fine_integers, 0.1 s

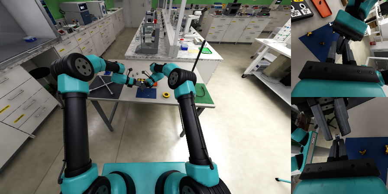R 687 21 923, -45 79 -41, 84 23 -49, 4. L 702 46 956, 17 -86 -49, -68 -46 57, 20. Camera 49 -1 1500, 68 -1 -74, -2 -100 0
68715,2113,92265,-14511,-13890,-3098,416,70215,4600,95599,20264,-7030,6385,2025

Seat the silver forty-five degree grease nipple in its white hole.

68718,2105,92270,-14511,-13890,-3099,36,70239,4621,95580,20268,-7032,6381,25
